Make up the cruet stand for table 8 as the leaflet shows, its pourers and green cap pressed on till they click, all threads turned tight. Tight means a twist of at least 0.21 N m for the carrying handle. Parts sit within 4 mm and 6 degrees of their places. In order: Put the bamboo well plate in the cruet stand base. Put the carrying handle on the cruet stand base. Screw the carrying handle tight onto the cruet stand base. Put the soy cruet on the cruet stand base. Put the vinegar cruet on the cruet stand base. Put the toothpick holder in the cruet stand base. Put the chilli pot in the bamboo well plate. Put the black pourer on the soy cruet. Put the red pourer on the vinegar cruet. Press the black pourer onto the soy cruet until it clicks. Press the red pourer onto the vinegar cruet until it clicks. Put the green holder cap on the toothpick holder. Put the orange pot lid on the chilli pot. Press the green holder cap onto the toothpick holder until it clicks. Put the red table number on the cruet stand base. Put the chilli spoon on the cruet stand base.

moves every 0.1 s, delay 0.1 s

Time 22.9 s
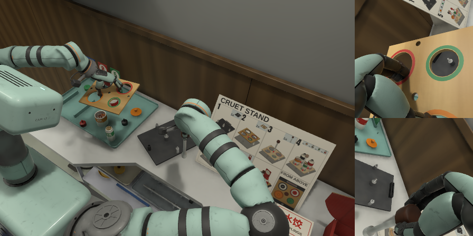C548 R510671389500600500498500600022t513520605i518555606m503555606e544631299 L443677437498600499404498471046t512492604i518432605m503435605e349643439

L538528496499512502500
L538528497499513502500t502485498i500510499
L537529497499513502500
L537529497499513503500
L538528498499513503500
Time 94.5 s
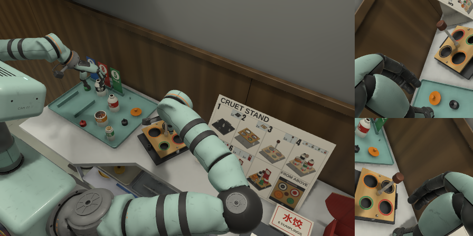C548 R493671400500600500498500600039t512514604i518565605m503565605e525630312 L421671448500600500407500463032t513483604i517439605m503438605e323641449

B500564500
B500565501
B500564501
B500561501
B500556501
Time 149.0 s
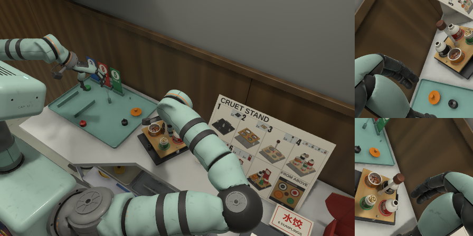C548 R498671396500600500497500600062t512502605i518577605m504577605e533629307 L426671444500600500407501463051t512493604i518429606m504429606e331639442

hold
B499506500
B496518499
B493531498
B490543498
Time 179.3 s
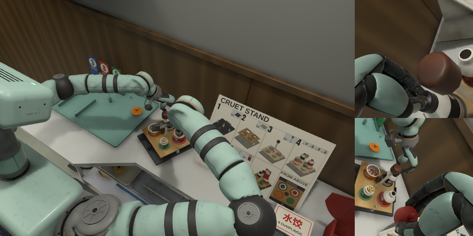C548 R505671391500600500497500600023t513521604i517556605m504557605e537628300 L495712449501600500407501464000t514467603i517457604m503453605e398667437

Lt500495498
Lt500498499i500500501m501503499
Lt499499500i500499501
Lt499500500m500502499
Lt499500500i500498500
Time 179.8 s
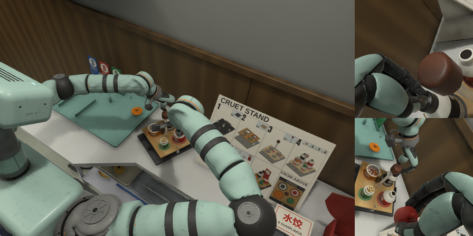C548 R505671391500600500497500600023t513521604i517556605m504557605e537628300 L495712449500600500407501464000t514467604i518457605m504453605e398667437

Lt499501500m500502499
Lt499500500i500497500m500499500
hold
hold
Lt500501500i500498500m500498500
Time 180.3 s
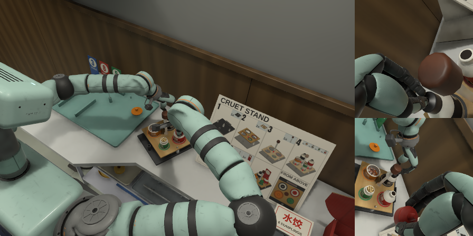C548 R505671391500600500497500600023t513521604i517556605m504557605e537628300 L495711449500600500407501464002t513468604i518454605m503453605e398667437

Lt500505501i500495501m500495501
Lt500509501i500491501m500492501
Lt500509500i500491500m500492500
Lt500506500i500494500
hold
hold
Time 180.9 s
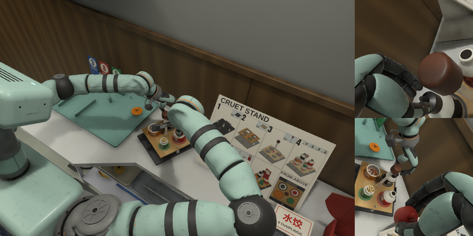C548 R505671391499600500497500600023t513521604i517556605m504557605e537628300 L495711449500600500407500464020t513477604i518444605m503444605e398667437

hold
R499502504500501500500 L498492499
R498508512499502499500 L498481499
R498514522498504498500 L491472499
R499520531497506498500 L477467498
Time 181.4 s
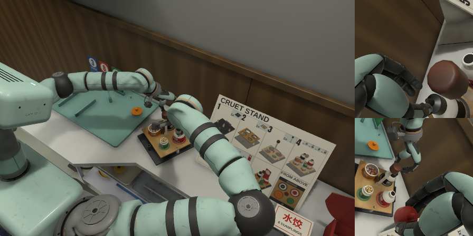C548 R505673395500600499500501600023t513521604i517556605m504557605e538628304 L494706449500600500407501464022t513478605i518443605m503443605e398666438

R499524537497507498500 L464468497
R497526539497507497500 L456473495
R498527539498508497500 L452475494
R499526538498508497500 L450475493
R499527538498507498500 L451476493499500501500
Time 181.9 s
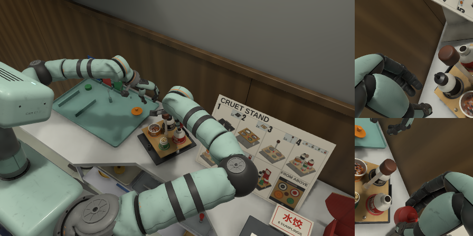C548 R505688415503600492513507599023t513521604i517556605m504557605e536635327 L473691447501600501407502464022t513478605i518443605m503443605e380658445

R499527537498507498500t502508498m500497499 L452476493
R500529530498506497500 L451477493
R500532519499504498500 L451477494
R499530509500502499500 L452476493
R500524502 L454476493
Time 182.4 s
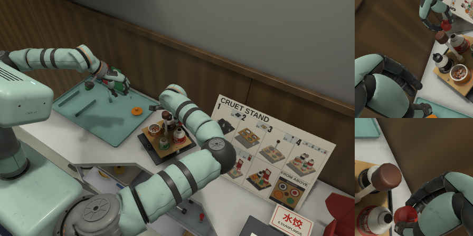C548 R505706432505599487524512596023t514521604i517557605m504557605e528646347 L444678443501600500407501464022t513478605i518443605m503443605e349646444

R500516499 L460480494
R500506498 L470485495
L482490496
L493495498
hold
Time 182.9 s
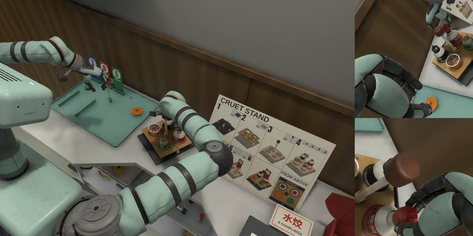C548 R505711431506599487524511597023t514521604i517557605m504557605e528649348 L430671441501600500407501464022t513478605i518443605m503443605e336640438

hold
Rt499508498
hold
hold
L500498498
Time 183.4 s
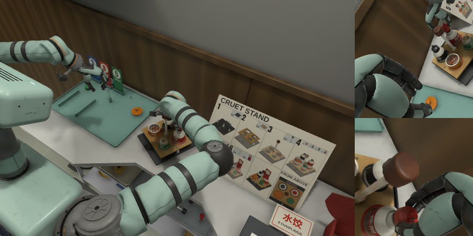C548 R505711431506599487524511597023t513521604i517556605m504557605e528649348 L430671441500600500407500464022t513478605i518443605m503443605e336640438

hold
hold
R500498499499500502500
R500498499497501504500
R501498499496501506500
R501498500495501506500
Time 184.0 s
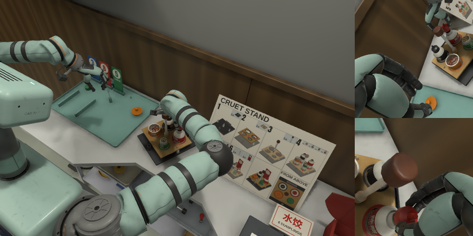C548 R505711431502599485524514596023t513521604i517556605m504557605e528649348 L431671441500600500407500464022t513478605i518443605m503443605e336640438

R502498500496500505500
R501497499497500504500
hold
R500498499500500501500
hold
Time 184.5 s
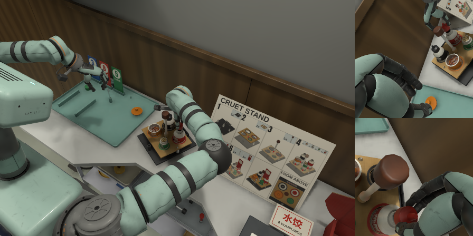C548 R505710432494597479523522595023t513521604i517556605m504557605e527649349 L431671441500600500407500464022t513478605i518443605m503443605e336640438

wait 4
R500499499
hold
R500499498
hold
hold
R500501499499500501500
R501504499498500502500
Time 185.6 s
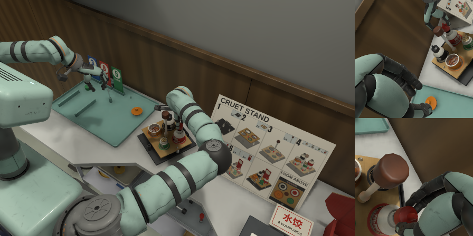C548 R505710432494598479523522595023t513521604i517556605m504557605e527649349 L431671441500600500407500464022t513478605i518443605m503443605e336640438

R501505499499501502500
R500505499
R500504498
R500504498
R500505499
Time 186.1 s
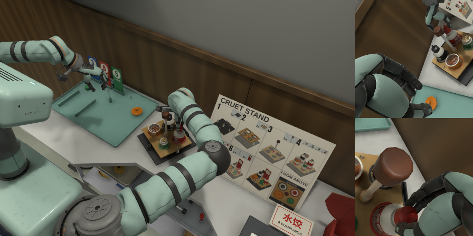C548 R506714432491597477523524594023t513521604i517556605m504557605e527652350 L431671441500600500407500464022t513478605i518443605m503443605e336640438

R500506499
R500504499
Rt501508499i500495499m499496499
hold
hold
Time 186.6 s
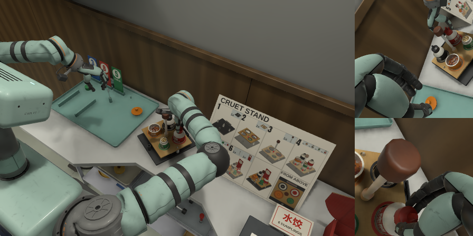C548 R506716432491597477523524594023t513521604i517556605m504557605e527653350 L430671441500600500407500464022t513478605i518443605m503443605e336640438

Rt500504499i500498499m500499499
Rt500500499i499500500m501500500
Rt500499500i500501500m501501500
Rt500499500i500502500m500502500
Rt500498500i500503500m500503500
Rt500498500i500503500m500504500
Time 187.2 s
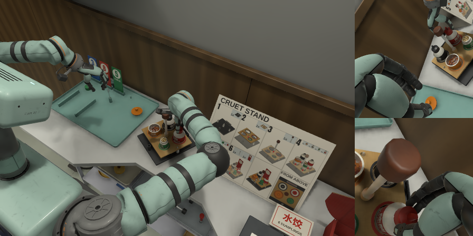C548 R506716432491597477523524594028t513518604i517558605m503559605e527653350 L431671441500600500407500464022t513478605i518443605m503443605e336640438

Rt500496500i500505500m500505500
hold
Ri500503500
hold
R500497498502500499500
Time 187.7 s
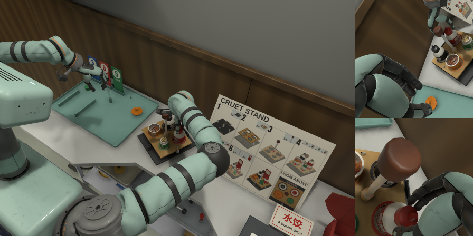C548 R506717432491597477523524594036t513515604i517563605m503563605e527653350 L431671441500600500407500464022t513478605i518443605m503443605e336640438

R499496498505500498500e503496496
R499495497507500497500
R499494497508500497500
R499494497508500497500
R499494497508500497500
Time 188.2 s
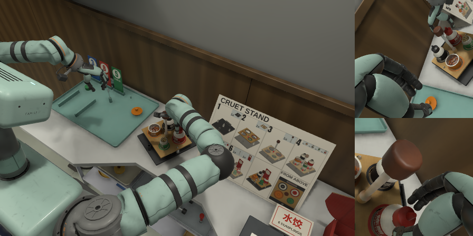C548 R505715431496599488524513596036t513515604i517564605m503564605e529652347 L431671441500600500407500464022t513478605i518443605m503443605e336640438

R499494497507500497500
R499495497507499497500
R499496498505499498500
hold
hold
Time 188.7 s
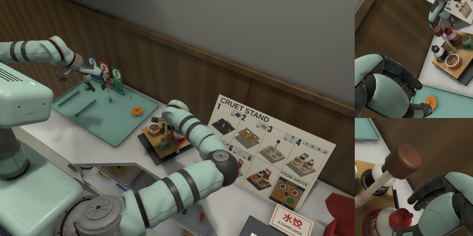C548 R505713431500600500524500597036t513515604i517564605m503564605e531652343 L431671441500600500407500464022t513478605i518443605m503443605e336640438

hold
Rt500506500i500496500m500496500
hold
Ri500496500m500496500
Rt500504500i500496500m500496500
Rt500504500i500496500m500496500
Rt500504500i500496500m500496500
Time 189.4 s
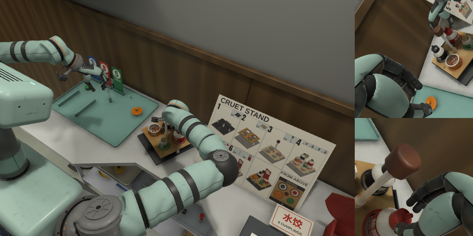C548 R505713431500600499524500597025t513521604i517559605m503559605e531652343 L431671441500600500407500464022t513478605i518443605m503443605e336640438

Rt499504500i500496500m500496500
Rt499504500i500496500m500496500
Rt500504500i500496500m500496500
Rt500504500i500496500m500496500
Rt500505500i500495500m500496500
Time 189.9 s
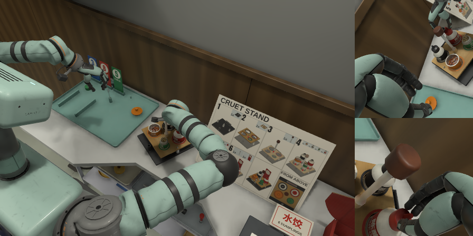C548 R505713431500600499524501597013t513527605i517553605m503552605e531652343 L431671441500600500407500464022t513478605i518443605m503443605e336640438

Rt500503499i500498499m500499500
Rt502515494i500490496m500496498
Rt500503499i500498500m500499500
Rt501511496i500493498m500496499
Rt502519492i499488495m501492497
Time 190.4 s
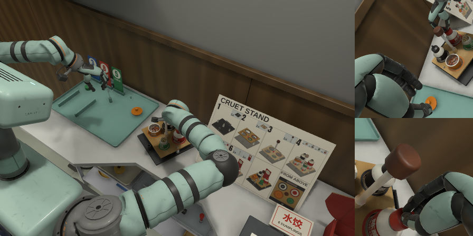C548 R505713431500600499524501597000t514535603i517545604m503549604e531652343 L431671441500600500407500464022t513478605i518443605m503443605e336640438

R500500498501500500500t502522489i499487493m501491496
R500502498t501517492i499490495
R500504499t501513495i500492497m500493497
R501506499t502510496i501494498 L501499498
R502507498t502508497i501496499m500495498
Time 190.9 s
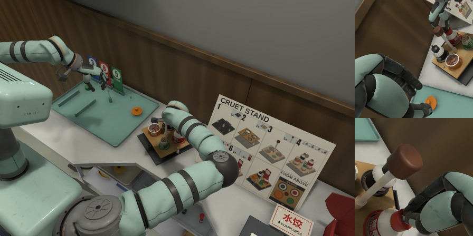C548 R505713431500600501523499597000t512537603i516543603m503549605e531653342 L430671441500600500407500464022t513478605i518443605m503443605e336640438

R501509498t501505498i501498499m501496499
R501511499t500503499i500499500m501497500
R501513499t500503499i500500499m500498500
R501514498t500505499
Rt500506498i500499499
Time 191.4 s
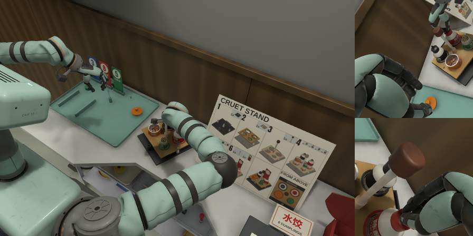C548 R505714431501600501524498597000t513534603i517544604m503548603e531654343 L430671440501600500407500464022t513478605i518443605m503443605e336640439

R502511499t501509497i500496499m500497500
R502506499t501513495i499493498m501495500 L502499501
R502502498t501514494i499493497m501495499
R501497498t501513494
R501494498t500511496i500496498m500496499
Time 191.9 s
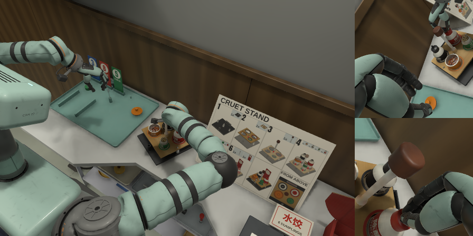C548 R505714431501600501523499597000t514535603i517543604m504548604e531653343 L431671441500600500407500464022t513478605i518443605m503443605e336640439

R500492498t500509497i500496499
R499492498t500508497i500497499
Rt500506498m500496499
Rt500502499i501500500m500497499
Rt500501500i500501500m500498499
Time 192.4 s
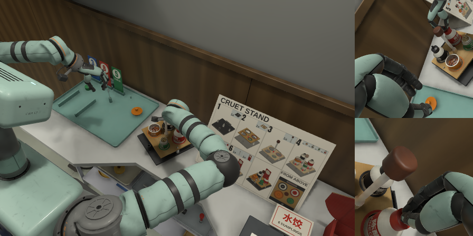C548 R505712431500600500524500597000t513536603i517544604m503549605e532652342 L431671441500600500407500464022t513478605i518443605m503443605e336640438

R500498499t499500500
hold
Rt499500500i500501501
Rm500500501
Rt501500500i500499500m500501500
Rt500499500i500500499
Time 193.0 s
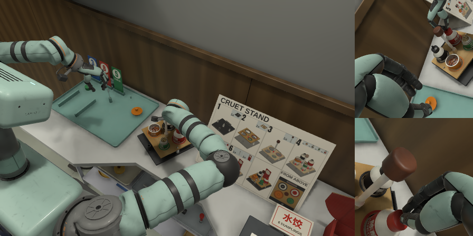C548 R505711431500600500524500597000t514534604i517546605m503548605e532651342 L431671441500600500407500464022t513478605i518443605m503443605e336640438

Rt500498500i500501499m500502500
Rt500498500i500503500m500503500
Rt500497500i500504500m500504500
Rt500490500i500508501m500507500
R500499499t499490500i500508501
hold
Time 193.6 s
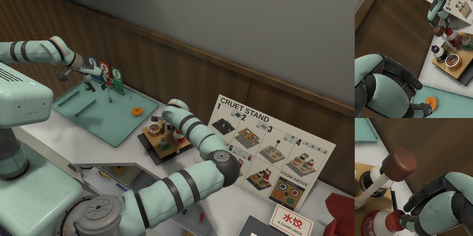C548 R505711431500600500524500597009t514529604i517550604m503553605e532651342 L431671441500600500407500464022t513478605i518443605m503443605e336640438

Ri500503500
hold
hold
R499492499
R499483498
